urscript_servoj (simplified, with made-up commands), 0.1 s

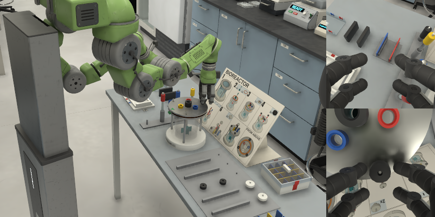R joints -17 27 48 24 43 -124 1, 615 -39 193, 0 -1 -100, 52 85 -1, 31, tips 18 -24 147, 18 24 147, -18 24 147, -18 -23 146. L joints -3 -38 66 90 16 -94 134, 535 225 247, 64 17 -75, 25 -97 0, 32, tips 18 24 147, 18 -24 147, -18 -25 147, -18 24 147. Torso joints 785. Base. Camera -481 -1223 1033, 51 71 -49, 82 -57 3
right: servoj([-0.2914, 0.4744, 0.8388, 0.4272, 0.7457, -2.1625, 0.0257])
right: rq_move(192)
right: set_thumb([0.018, -0.024, 0.147])
right: set_index([0.018, 0.024, 0.147])
right: set_middle([-0.018, 0.024, 0.147])
right: set_ring([-0.018, -0.023, 0.146])
left: servoj([-0.0523, -0.6639, 1.1541, 1.5764, 0.2859, -1.6432, 2.3362])
left: rq_move(190)
left: set_thumb([0.018, 0.024, 0.147])
left: set_index([0.018, -0.024, 0.147])
left: set_middle([-0.018, -0.025, 0.147])
left: set_ring([-0.018, 0.024, 0.147])
set_torso([0.785])
set_base([0.000, 0.000, 0.0000])

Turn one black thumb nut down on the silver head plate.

right: servoj([-0.3003, 0.4963, 0.7698, 0.4929, 0.7612, -2.1883, -0.4500])
right: set_middle([-0.018, 0.023, 0.147])
left: set_middle([-0.018, -0.024, 0.147])
